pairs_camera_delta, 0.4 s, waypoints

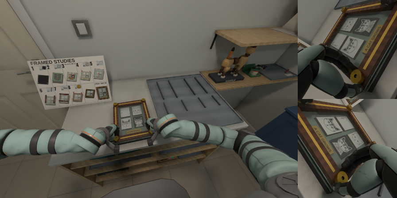R 11 162 582, -1 70 72, -48 -63 61, 31, tips 13 17 105, 20 61 105, 5 61 106. L -165 186 554, -2 69 72, -11 71 -69, 32, tips 13 -17 105, 20 -62 105, 6 -62 105. Base. Head -12 42. Camera 591, 1 -69 -72

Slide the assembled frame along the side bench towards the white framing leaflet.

R: position x=+3 y=+2 z=+5 grip=-14 thumb thumb_x=+0 thumb_y=+7 thumb_z=+0 index index_x=+0 index_y=-8 index_z=+1 middle middle_x=+0 middle_y=-9 middle_z=+0 | L: position x=+5 y=+6 z=+4 rotation rx=-0.1 ry=+0.0 rz=+0.1 grip=-13 thumb thumb_x=+0 thumb_y=-7 thumb_z=+0 index index_x=+0 index_y=+7 index_z=+0 middle middle_x=+0 middle_y=+8 middle_z=+0 | base forward=+0 left=+0 turn_left=+0.0
